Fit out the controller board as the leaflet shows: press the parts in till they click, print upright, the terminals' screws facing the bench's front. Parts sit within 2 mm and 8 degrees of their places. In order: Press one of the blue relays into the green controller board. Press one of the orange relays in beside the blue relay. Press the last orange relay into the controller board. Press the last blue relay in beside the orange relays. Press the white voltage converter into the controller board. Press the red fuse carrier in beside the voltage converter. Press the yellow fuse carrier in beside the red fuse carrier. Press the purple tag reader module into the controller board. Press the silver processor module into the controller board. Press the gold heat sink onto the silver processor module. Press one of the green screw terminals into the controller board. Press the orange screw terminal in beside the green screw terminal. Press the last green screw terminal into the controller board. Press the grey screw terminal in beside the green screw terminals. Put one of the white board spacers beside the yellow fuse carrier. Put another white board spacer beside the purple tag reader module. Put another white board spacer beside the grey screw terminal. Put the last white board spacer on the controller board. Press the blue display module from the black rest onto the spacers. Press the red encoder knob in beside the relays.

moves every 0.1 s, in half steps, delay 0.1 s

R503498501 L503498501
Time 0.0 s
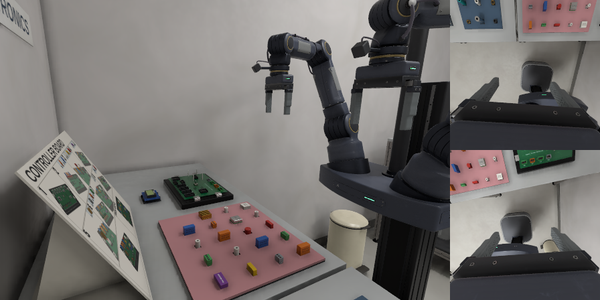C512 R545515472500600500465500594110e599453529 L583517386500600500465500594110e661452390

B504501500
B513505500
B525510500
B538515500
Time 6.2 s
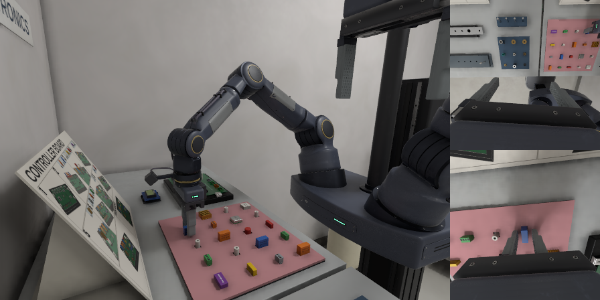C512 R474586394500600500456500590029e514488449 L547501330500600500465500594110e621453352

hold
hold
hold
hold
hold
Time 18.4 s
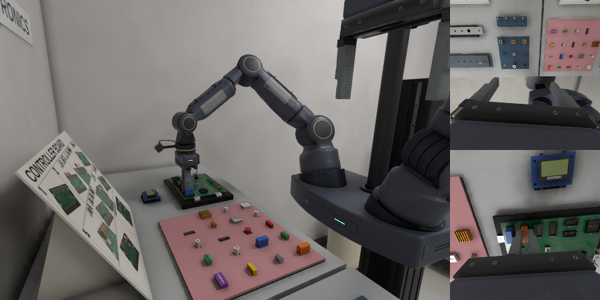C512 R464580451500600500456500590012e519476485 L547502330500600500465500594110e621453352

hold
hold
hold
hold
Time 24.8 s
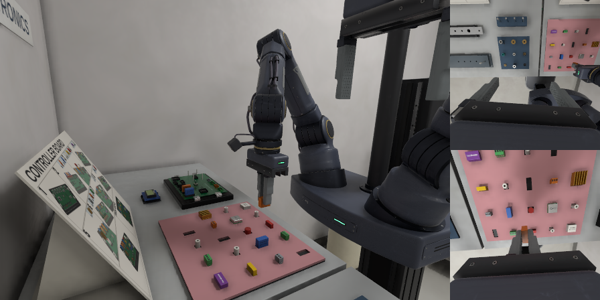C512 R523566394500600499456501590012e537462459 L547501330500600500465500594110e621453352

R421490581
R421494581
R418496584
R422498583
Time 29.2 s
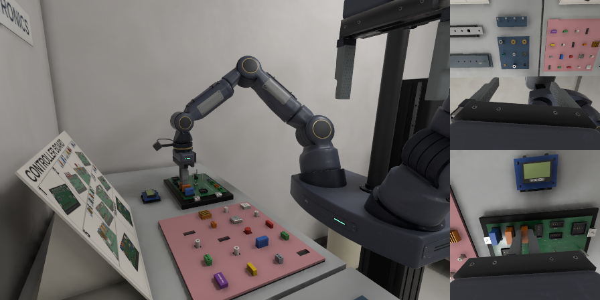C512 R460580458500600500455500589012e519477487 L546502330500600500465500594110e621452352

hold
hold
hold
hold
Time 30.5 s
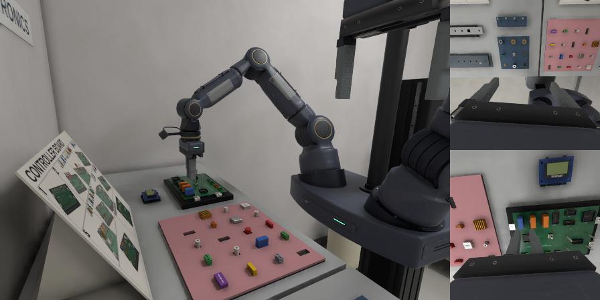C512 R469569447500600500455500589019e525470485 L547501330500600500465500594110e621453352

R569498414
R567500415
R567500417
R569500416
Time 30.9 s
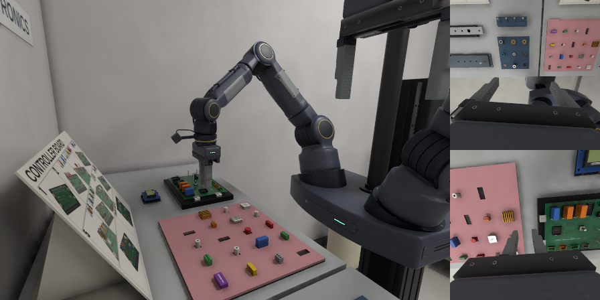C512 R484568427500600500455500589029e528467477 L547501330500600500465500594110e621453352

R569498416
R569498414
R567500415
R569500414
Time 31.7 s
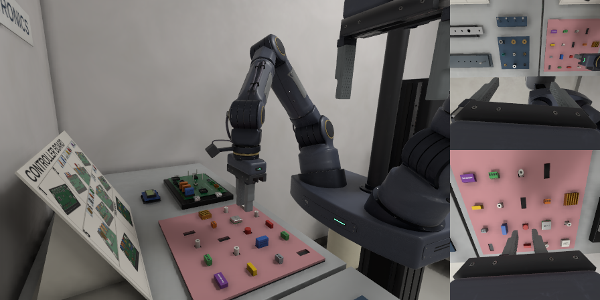C512 R512570391500600500455500589029e532467455 L547501330500600500465500594110e621453352

R546538443
R530540465
R514532485
R505522496
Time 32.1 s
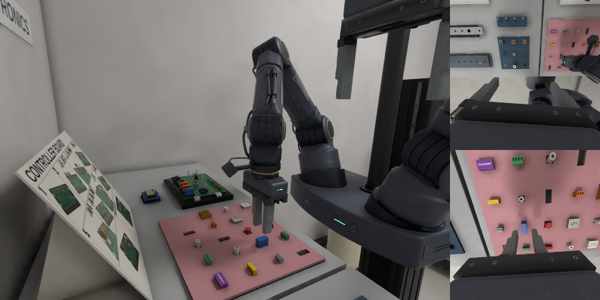C512 R520578381500600500455500589029e532471443 L547501330500600500465500594110e621453352

R501510502
hold
hold
hold
hold
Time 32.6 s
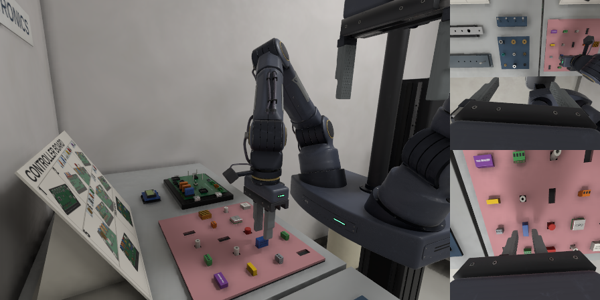C512 R520580380500600500455500589029e531472441 L547501330500600500465500594110e621453352

hold
hold
R499500504
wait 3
R501510502
R501522502
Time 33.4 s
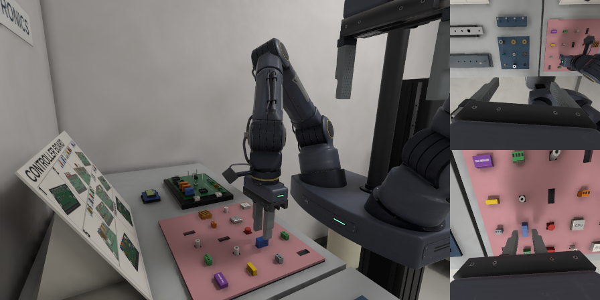C512 R520580381500600500455500589029e531472441 L547501330500600500465500594110e621453352

R501528504
R501526504500502500500
R501516502
R501508502
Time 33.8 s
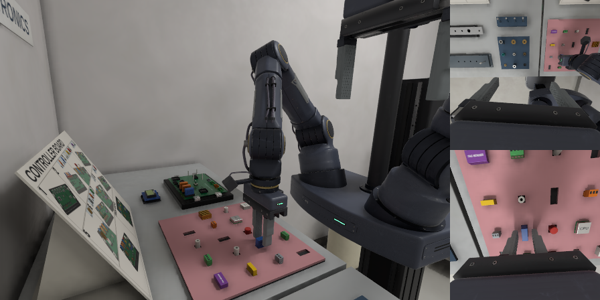C512 R520585381500600500455500589029e530475439 L547501330500600500465500594110e621453352

hold
hold
R501500502500500500471
hold
hold
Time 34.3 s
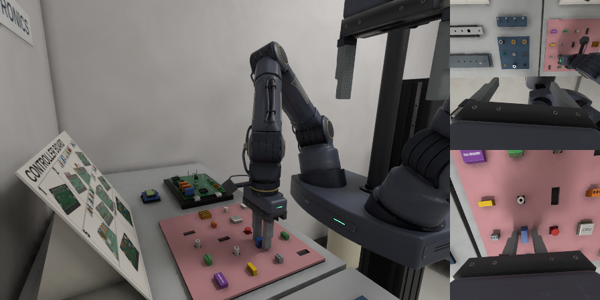C512 R520586381500600500456500590029e530475438 L547501330500600500465500594110e621453352

hold
hold
hold
hold
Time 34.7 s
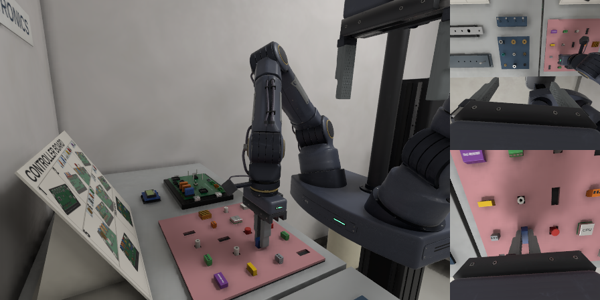C512 R520587381500600500456500590012e530475438 L547501330500600500465500594110e621453352

hold
R503482501
R501466504
R496450512
R485444524
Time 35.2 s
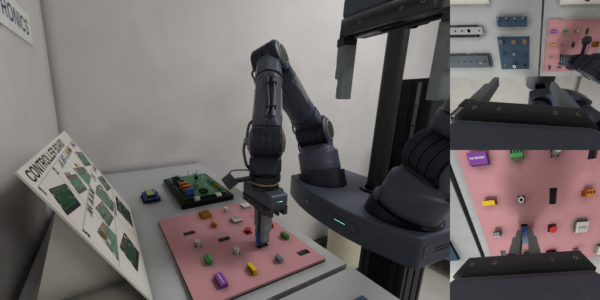C512 R520582381500600500456500590012e531474440 L547501330500600500465500594110e621453352

R468440544
R457444562
R445452577
R437460584
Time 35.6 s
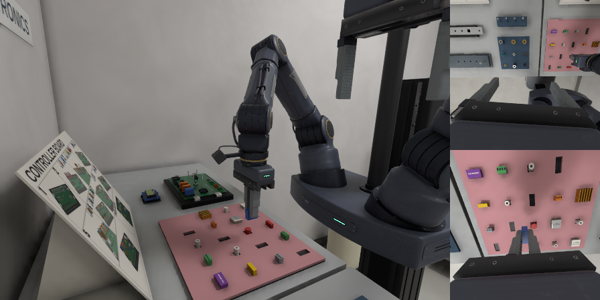C512 R513570391500600500456500590012e532468451 L547501330500600500465500594110e621453352

R437470588
R435476591
R433482592e492498566
R431486592
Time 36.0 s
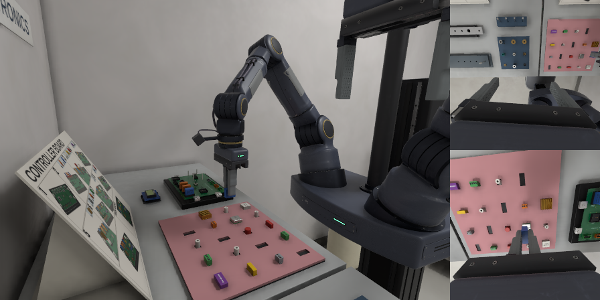C512 R499565409500600500456500590012e532464465 L547501330500600500465500594110e621453352

R433492590
R435496591
R434498593
R433498590
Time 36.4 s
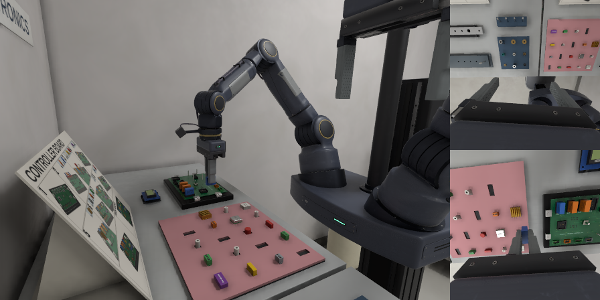C512 R487563425500600500456500590012e530465477 L547501330500600500465500594110e621453352

R431500592
R431500592
R433500592
R435506589
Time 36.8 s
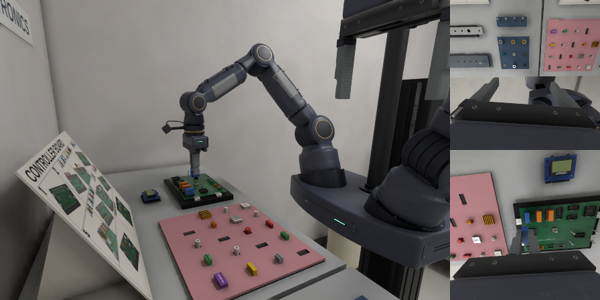C512 R473563444500600500456500590012e528467485 L546501330500600500465500594110e621453352

R439522583
R445538577
R461550555
R478552530
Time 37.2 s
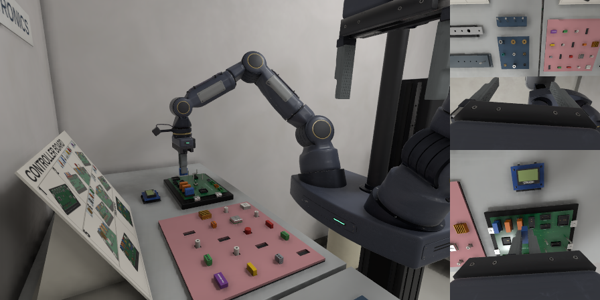C512 R459569463500600500456500590012e523473489 L546501330500600500465500594110e621453352

R493540511
R499526504
R503512501
hold
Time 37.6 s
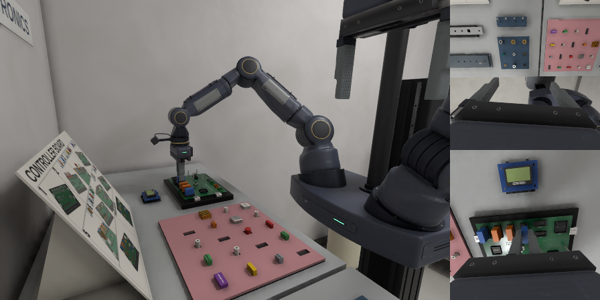C512 R457577466500600500456500590012e519477490 L546501330500600500465500594110e621453352

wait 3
R502498499
R503498497
hold
hold
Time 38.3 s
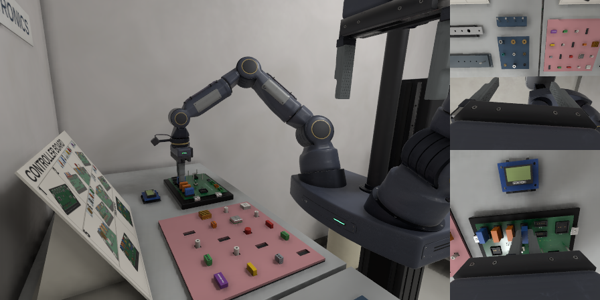C512 R457577465500600500456500590012e519477490 L546501330500600500465500594110e621453352

hold
R502502499
R501508497500498500500
R502510499
R502508499
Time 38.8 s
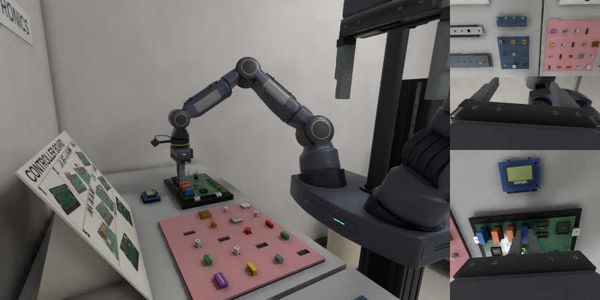C512 R457579465500600500455500589012e519478490 L546501330500600500465500594110e621453352

R503506501
R503508501
R503512501
R504514499
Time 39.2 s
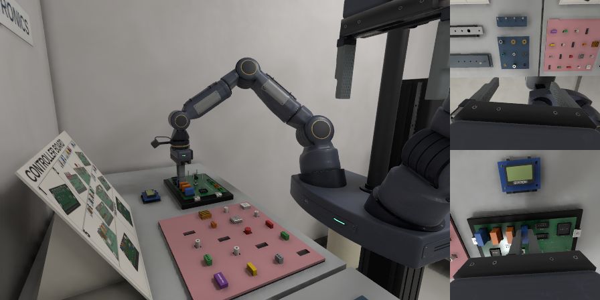C512 R457579465500600500455500589012e518478490 L547501330500600500465500594110e621453352

R504512499
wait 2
R504504499
R502500499498500501515
R502498499498500501507
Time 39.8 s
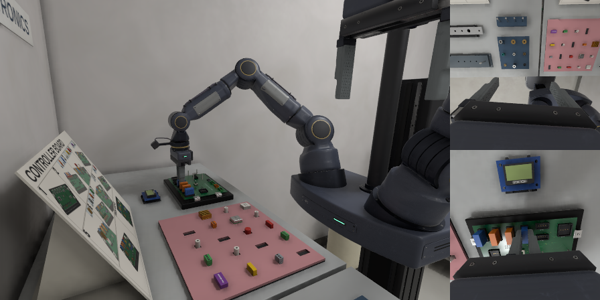C512 R457580465500600500455500589012e518479490 L547501330500600500465500594110e621453352

hold
hold
hold
R503498501500500500500
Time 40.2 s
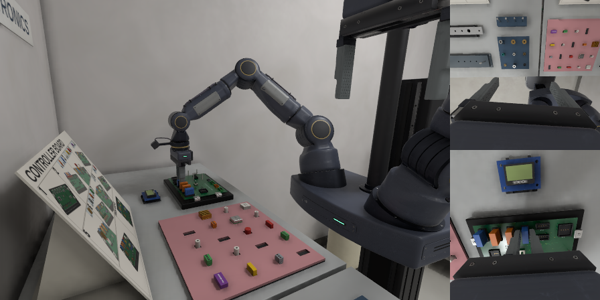C512 R457580465500600500455500589019e518479490 L546501330500600500465500594110e621453352

hold
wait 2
R502476499
R504454499500500500523
R520442489
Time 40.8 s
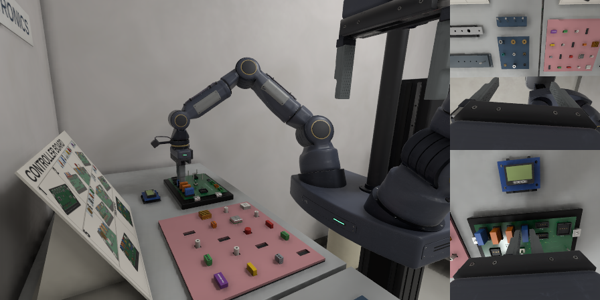C512 R457577465500600500455500590019e518478490 L546501330500600500465500594110e621453352

R543448477
R568466463e541462503
R587482450
R598494445
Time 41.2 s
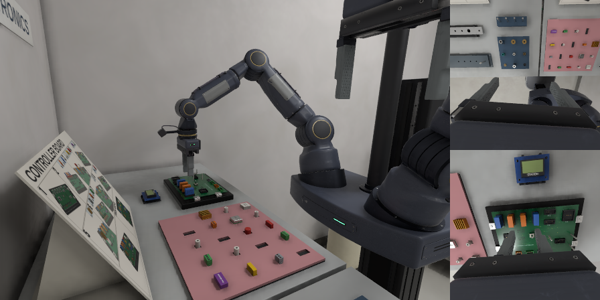C512 R464569461500600500455500590042e526471490 L547501330500600500465500594110e621453352

R599498444
R600500446
R600500446
R599502444
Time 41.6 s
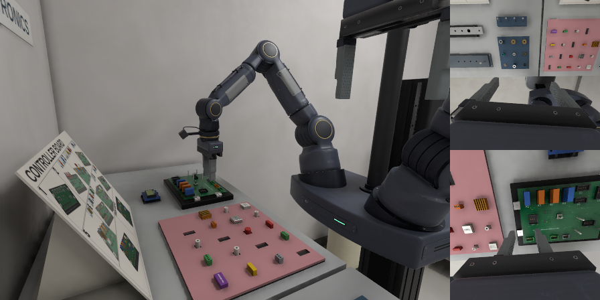C512 R487568448500600500455500590042e534464488 L547501330500600500465500594110e621453352

R598508445
R596520445
R587528452
R568536463
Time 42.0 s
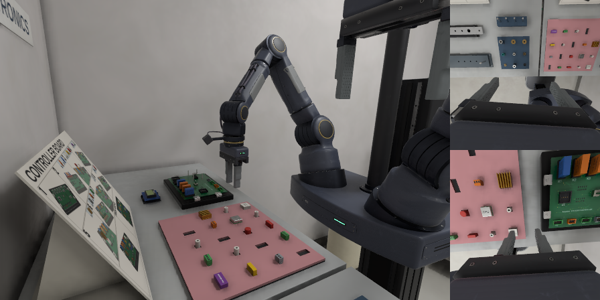C512 R507571436500600500455500590042e539460484 L547501330500600500465500594110e621453352

R545540477
R524536490
R508524497
R503510501
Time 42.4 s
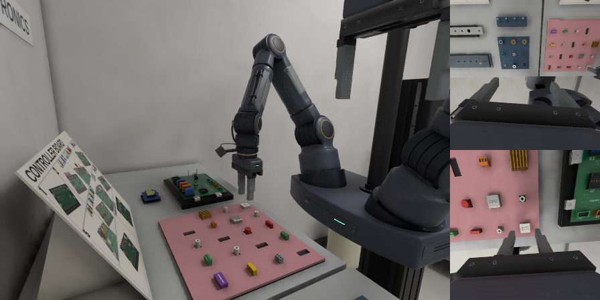C512 R515579431500600500455500590042e537461478 L546501330500600500465500594110e621453352

hold
hold
hold
R500512500
R500526500
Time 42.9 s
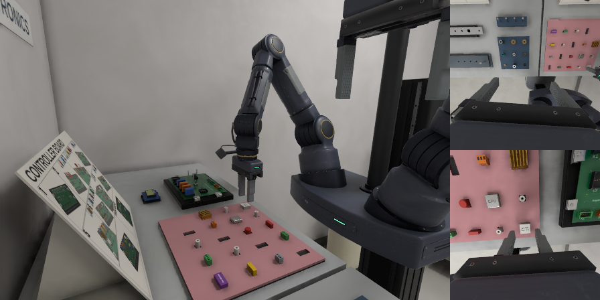C512 R515580432500600500455500589042e536461477 L547501330500600500465500594110e621453352

R501532502
R503528501
R503518501
R501510502
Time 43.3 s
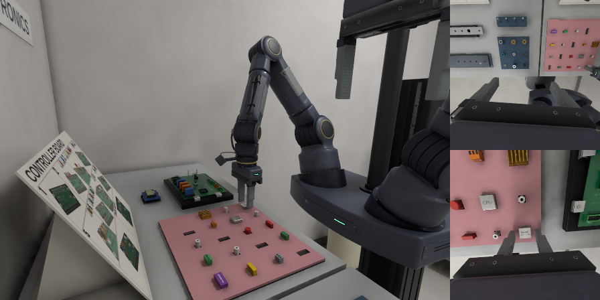C512 R514586431500600500455500590042e532463474 L546501330500600500465500594110e621453352

hold
hold
R503498501500502500460
R503498501500502500460
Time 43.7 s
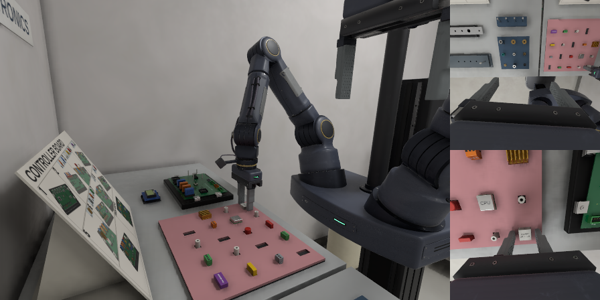C512 R514587432500600500455500589042e531464473 L547501330500600500465500594110e621453352

R503500501500500500460
R500500500500500500461
hold
hold
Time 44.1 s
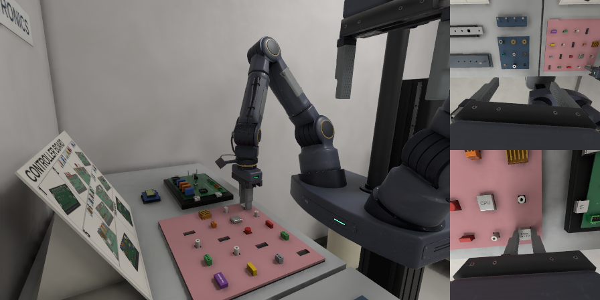C512 R514587431500600500456500590024e531464473 L547501330500600500465500594110e621453352

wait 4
R503484501
R501468504
R491452511
R477450520
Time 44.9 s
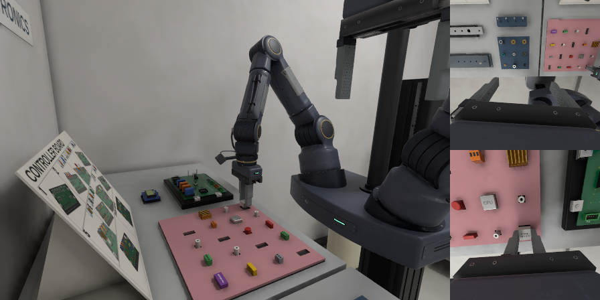C512 R514584432500600500456500590024e533463475 L546501330500600500465500594110e621453352

R455452536
R435456553
R422462564
R417472567
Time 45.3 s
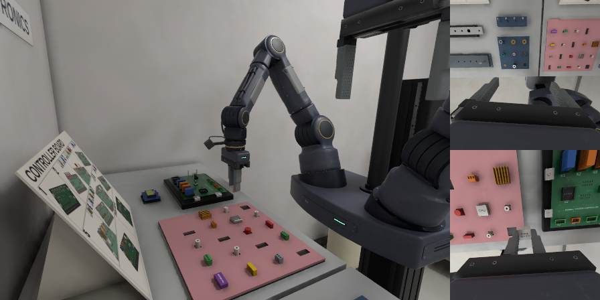C512 R504573440501600500456500590024e538460484 L547501330500600500465500594110e621453352

R415480568
R416486570501500502500
R414492571e475522527
R416496570e470526525
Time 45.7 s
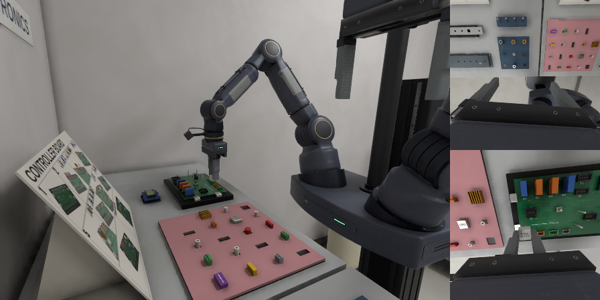C512 R486569454500600500456500590024e537462490 L546501330500600500465500594110e621453352

R415498568
R415498568
R415500568
R416500570
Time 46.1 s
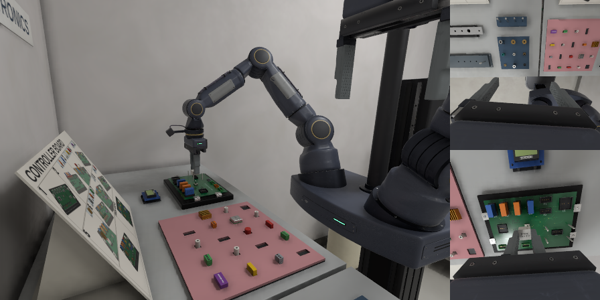C512 R468569469500600500456500590024e530468494 L546501330500600500465500594110e621453352

R418504569
R422510564
R440526549
R463536529
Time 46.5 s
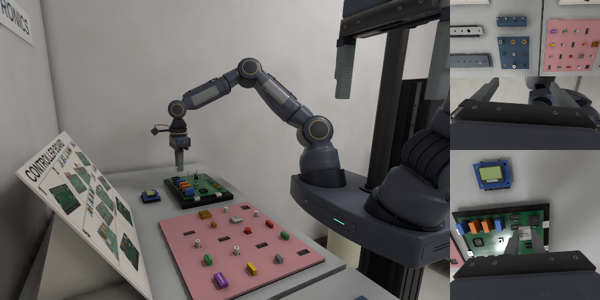C512 R451571482500600500456500590024e521477497 L546501330500600500465500594110e621453352

R484534514
R495522504
R502510499
hold
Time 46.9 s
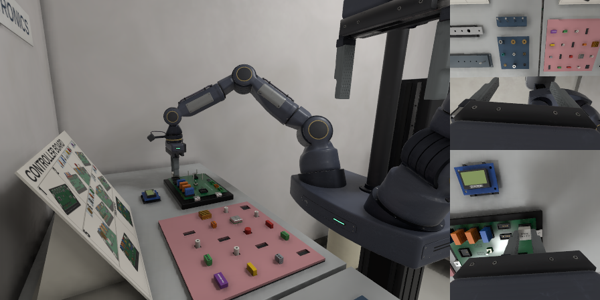C512 R447578485500600500456500590024e517483497 L546501330500600500465500594110e621453352

hold
R502498499
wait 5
R503500503
R504504505
R503504503
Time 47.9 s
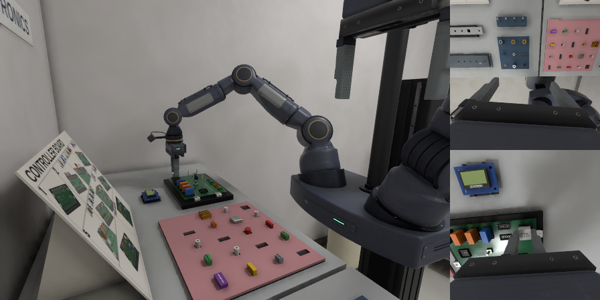C512 R447578485500600500456500590024e516483497 L546501330500600500465500594110e621453352

R503504501
R502504499
R502506499
R502508499
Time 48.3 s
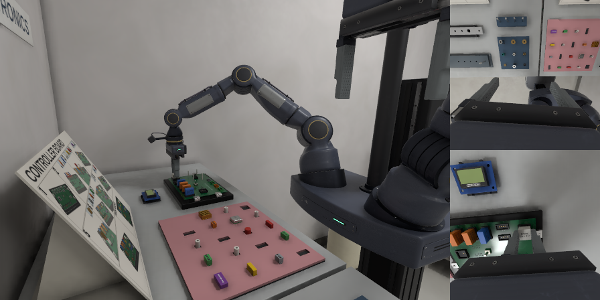C512 R448579486500600500456500590024e516484497 L546501330500600500465500594110e621453352

R503508501
R503508501
R503508501
hold
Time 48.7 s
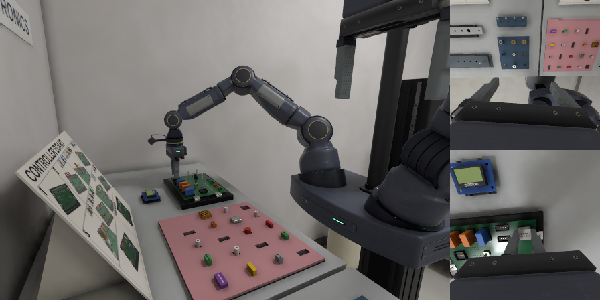C512 R448581486500600500456500590024e516484498 L546501330500600500465500594110e621453352

hold
R502504499
R502500499500500500515
R502500499500500500507
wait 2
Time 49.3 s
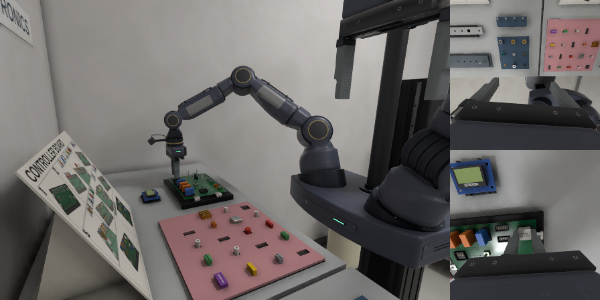C512 R448581486500600500456500590030e516485498 L546501330500600500465500594110e621453352

hold
R503496501
hold
hold
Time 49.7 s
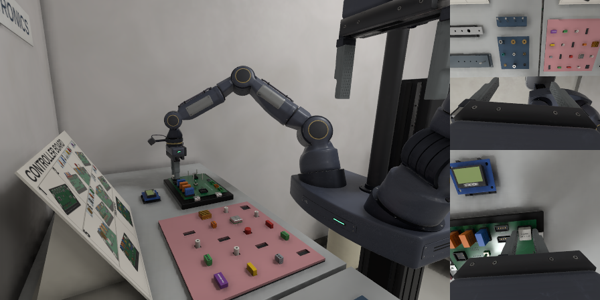C512 R448581486500600500456500590031e516485497 L546501330500600500465500594110e621453352

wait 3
R502482499
R503466497500500500510
R518452484
R537452465
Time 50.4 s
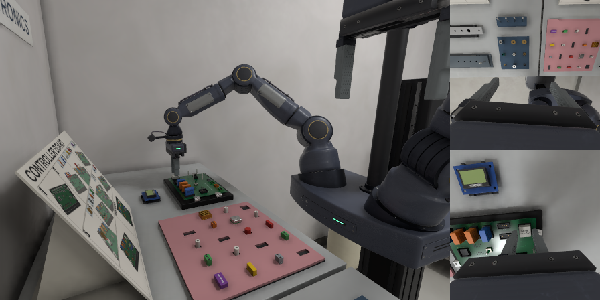C512 R448576485500600500456500590032e517483497 L546501330500600500465500594110e621453352

R557466443
R573482427
R580494423
R581498421
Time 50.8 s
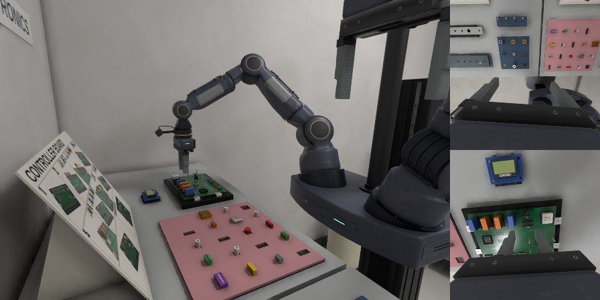C512 R458571475500600500456500590041e524474495 L547501330500600500465500594110e621453352

R581500421
R581498421
R582498418
R581498421e519482481
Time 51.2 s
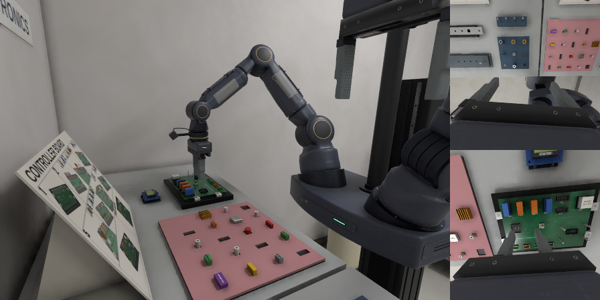C512 R477571456500600500456500590041e530467490 L546501330500600500465500594110e621453352

R583498420
R583498420
R581498421
R581500421
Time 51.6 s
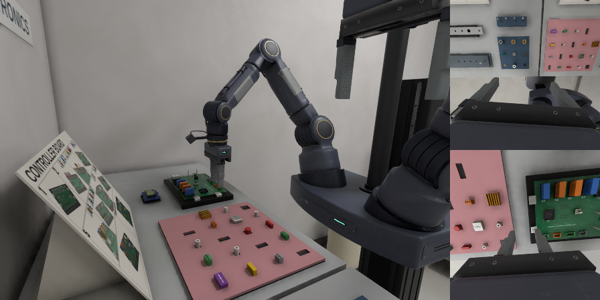C512 R491571441500600500456500590041e534463485 L547501330500600500465500594110e621453352

R582500418
R581498421
R581498421
R583502420
